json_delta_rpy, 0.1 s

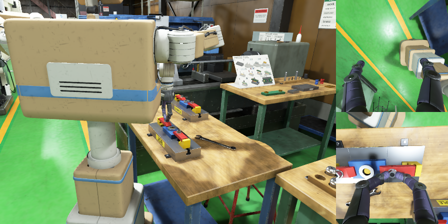R 287 -209 97, 0 0 -100, 89 45 0, 11, tips 0 -14 145, 0 14 146. L 325 399 220, 0 0 -100, 0 -100 0, 126, tips 0 75 146, 0 -74 147. Base. Camera -751 -318 520, 93 9 -35, 10 -99 1

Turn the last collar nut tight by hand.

{"right": {"position": {"x": 0.4, "y": 0.2, "z": 0.9}, "grip": 0.00, "thumb": {"thumb_x": 0.0, "thumb_y": -3.2, "thumb_z": 1.7}, "index": {"index_x": 0.0, "index_y": 4.7, "index_z": 2.5}}}
